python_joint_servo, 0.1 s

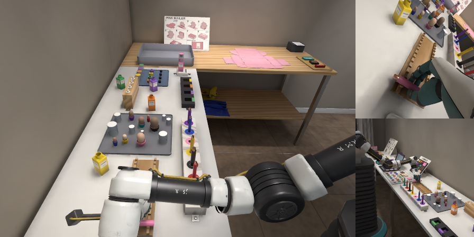R joints 44 -2 57 141 98 -95, 586 -222 29, -1 0 -100, -1 -100 0, 11, tips 15 34 124, 24 60 126, 6 61 125, -10 40 64, -21 40 58. Torso joints 375. Base. Camera 479 109 620, -3 -82 -57, -100 1 3
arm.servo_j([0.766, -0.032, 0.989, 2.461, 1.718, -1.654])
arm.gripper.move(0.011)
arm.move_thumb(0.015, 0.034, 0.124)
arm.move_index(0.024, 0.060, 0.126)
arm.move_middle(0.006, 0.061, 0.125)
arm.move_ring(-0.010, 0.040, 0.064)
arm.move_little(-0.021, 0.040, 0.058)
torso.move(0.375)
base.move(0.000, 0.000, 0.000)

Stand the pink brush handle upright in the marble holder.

arm.servo_j([0.764, -0.032, 1.017, 2.459, 1.738, -1.670])
arm.gripper.move(0.000)
arm.move_thumb(0.016, 0.043, 0.122)
arm.move_index(0.023, 0.055, 0.124)
arm.move_middle(0.006, 0.057, 0.123)
arm.move_ring(-0.010, 0.040, 0.061)
arm.move_little(-0.020, 0.039, 0.056)
